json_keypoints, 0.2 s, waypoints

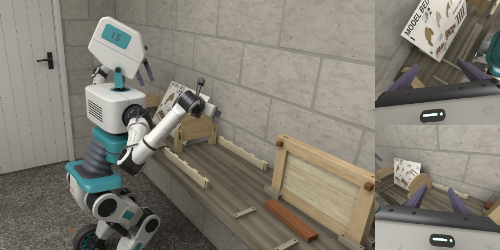R 242 -476 325, 81 44 -38, 39 -90 -21, 71. L 405 292 269, 22 -36 -91, -85 -52 0, 128. Base. Camera -620 -1386 731, 59 72 -36, 78 -62 4
{"right": {"points": [144.2, -528.8, 370.7, 223.9, -435.0, 333.9, 259.4, -516.9, 315.2]}, "left": {"points": [378.2, 335.5, 378.0, 341.8, 253.6, 269.2, 468.0, 331.1, 269.4]}, "base": [0.0, 0.0, 0.000]}

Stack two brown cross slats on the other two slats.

{"right": {"points": [172.6, -541.1, 357.5, 256.2, -456.4, 314.6, 279.1, -529.1, 290.3]}, "left": {"points": [378.4, 335.4, 378.1, 341.9, 253.5, 269.2, 468.1, 330.9, 269.4]}, "base": [-0.1, 0.0, 0.000]}
